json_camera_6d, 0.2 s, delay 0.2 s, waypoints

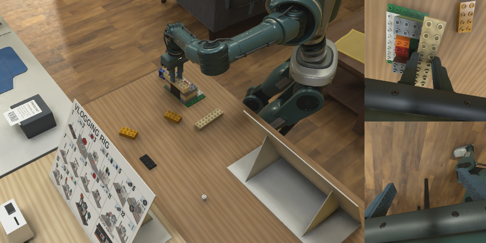R 276 -552 1955, 1 67 74, 89 33 -31, 110. L -23 -172 1554, 0 68 73, -78 46 -43, 25. Base. Camera 1144, 0 -68 -73
{"right": {"position": [0.276, -0.552, 1.955], "rotation": [0.451, -0.661, 0.600, 0.892, 0.328, -0.310], "gripper": 0.110}, "left": {"position": [-0.023, -0.172, 1.554], "rotation": [0.628, 0.568, -0.531, -0.778, 0.458, -0.430], "gripper": 0.025}, "base": [0.000, 0.000, 0.000]}

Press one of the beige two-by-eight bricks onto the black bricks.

{"right": {"position": [0.276, -0.552, 1.955], "rotation": [0.444, -0.659, 0.607, 0.896, 0.324, -0.303], "gripper": 0.110}, "left": {"position": [-0.019, -0.188, 1.577], "rotation": [0.622, 0.573, -0.534, -0.783, 0.457, -0.422], "gripper": 0.014}, "base": [0.000, 0.000, 0.000]}
